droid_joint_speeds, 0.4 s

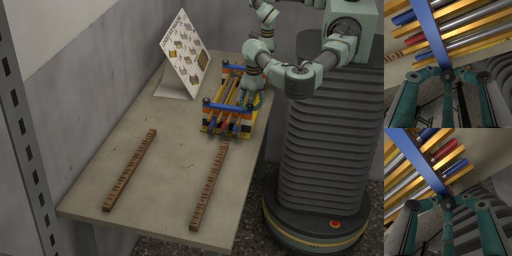R joints 87 16 -91 126 -129 110 52, 336 -17 122, -1 0 -100, -93 -37 1, 26, tips 0 -21 147, 19 12 147, -17 11 146. L joints 89 69 -93 130 -127 106 -57, 363 320 123, 0 0 -100, 10 -100 0, 26, tips 0 21 146, 19 -11 146, -17 -10 146. Torso joints 387. Base. Camera 282 1864 1119, 16 -79 -58, -98 -20 0

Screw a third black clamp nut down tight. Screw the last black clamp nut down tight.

[-0.25, -0.01, 0.27, 0.01, -0.33, 0.44, 1.75, 0.92, 0.000, 0.000, 0.000, 0.000, 0.000, 0.000, 0.000, 0.000, 0.000, 0.17, 0.00, -0.21, 0.00, 0.06, -0.11, -1.96, 0.92, 0.000, 0.000, 0.000, 0.001, 0.004, -0.002, 0.000, 0.000, 0.000, 0.000, 0.000, 0.000, 0.000]
